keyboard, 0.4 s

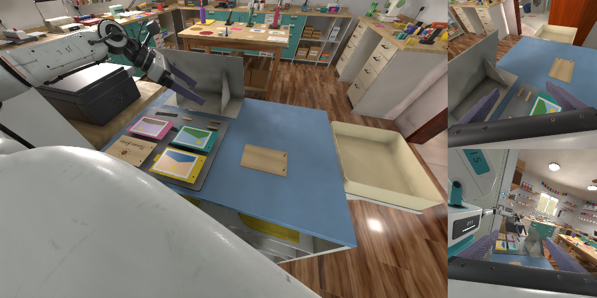R 386 23 92, -82 7 57, 55 -16 82, 128. L -101 282 519, 70 68 22, 32 -1 -95, 128. Base. Head 34 50. Camera 473, 0 76 65, 100 0 0

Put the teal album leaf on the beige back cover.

L> a27 f74 s45 i1 e21 l4
